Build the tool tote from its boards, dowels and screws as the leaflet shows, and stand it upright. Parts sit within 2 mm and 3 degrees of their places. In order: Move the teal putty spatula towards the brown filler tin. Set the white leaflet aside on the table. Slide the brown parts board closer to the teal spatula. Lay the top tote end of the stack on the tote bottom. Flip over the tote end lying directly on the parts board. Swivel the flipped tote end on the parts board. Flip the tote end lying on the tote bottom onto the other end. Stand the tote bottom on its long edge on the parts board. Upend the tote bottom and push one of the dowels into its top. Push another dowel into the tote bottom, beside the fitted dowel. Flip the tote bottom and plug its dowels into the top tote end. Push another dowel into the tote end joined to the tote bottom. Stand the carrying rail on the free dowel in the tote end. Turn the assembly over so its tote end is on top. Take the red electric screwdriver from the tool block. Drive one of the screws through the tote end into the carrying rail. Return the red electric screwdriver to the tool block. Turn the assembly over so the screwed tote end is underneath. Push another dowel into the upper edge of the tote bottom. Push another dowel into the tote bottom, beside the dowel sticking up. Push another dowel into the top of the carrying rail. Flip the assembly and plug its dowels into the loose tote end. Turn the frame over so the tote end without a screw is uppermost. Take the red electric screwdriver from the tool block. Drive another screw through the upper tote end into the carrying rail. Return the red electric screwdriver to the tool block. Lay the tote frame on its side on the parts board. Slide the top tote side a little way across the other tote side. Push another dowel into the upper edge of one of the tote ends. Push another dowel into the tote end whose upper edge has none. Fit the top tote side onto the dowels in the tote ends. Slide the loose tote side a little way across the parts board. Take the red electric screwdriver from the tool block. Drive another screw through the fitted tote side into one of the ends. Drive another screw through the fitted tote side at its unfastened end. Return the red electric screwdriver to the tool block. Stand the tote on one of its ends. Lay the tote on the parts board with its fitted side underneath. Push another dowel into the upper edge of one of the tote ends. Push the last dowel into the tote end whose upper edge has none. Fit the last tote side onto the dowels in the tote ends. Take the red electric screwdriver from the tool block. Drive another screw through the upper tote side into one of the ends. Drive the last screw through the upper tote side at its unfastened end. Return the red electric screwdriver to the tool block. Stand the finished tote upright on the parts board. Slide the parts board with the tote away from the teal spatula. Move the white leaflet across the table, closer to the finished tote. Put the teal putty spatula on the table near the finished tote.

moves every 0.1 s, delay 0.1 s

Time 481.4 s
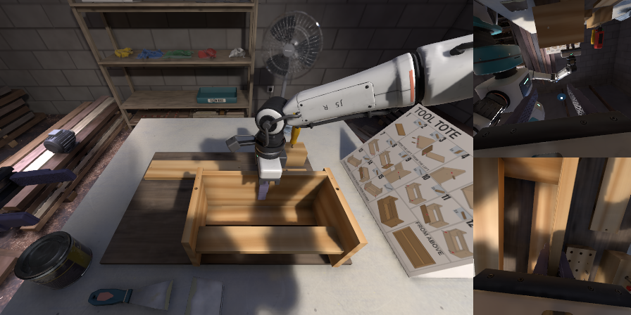C543 R519613330500600500500500600015e576510295 L423563294599484500500500600078e363540228 E500543

R500502498
R500500498500500500500
R500499498
hold
hold
